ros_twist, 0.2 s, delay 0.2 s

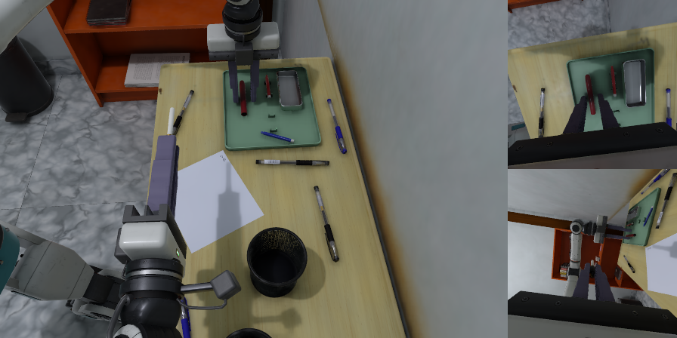R 366 256 194, -26 97 0, 0 0 -100, 12. L 405 536 28, 0 0 -100, 96 29 0, 27. Base. Camera 546 2 600, -12 52 -85, 97 22 0

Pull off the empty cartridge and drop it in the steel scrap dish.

right_twist: {linear: {x: 0.000, y: 0.000, z: 0.000}, angular: {x: 0.00, y: 0.00, z: 0.00}}
right_gripper: {position: 0.008}
left_twist: {linear: {x: -0.041, y: -0.092, z: 0.209}, angular: {x: 0.00, y: 0.00, z: 0.00}}
left_gripper: {position: 0.027}
cmd_vel: {linear: {x: 0.000, y: 0.000}, angular: {z: 0.00}}
